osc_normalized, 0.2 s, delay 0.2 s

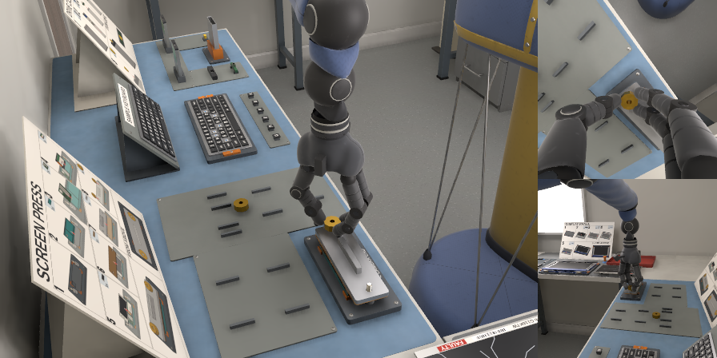R 754 151 59, 0 0 -100, -54 84 0, 19, tips 0 -21 176, 15 20 177, -15 20 177. Camera 1212 802 703, -38 -73 -57, -86 50 -7

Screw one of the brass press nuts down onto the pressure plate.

[-0.006, 0.005, 0.004, 0.008, 0.001, -0.584, 0.95, 0.000, 0.000, 0.000, 0.000, 0.000, 0.000, 0.000, 0.000, 0.000]
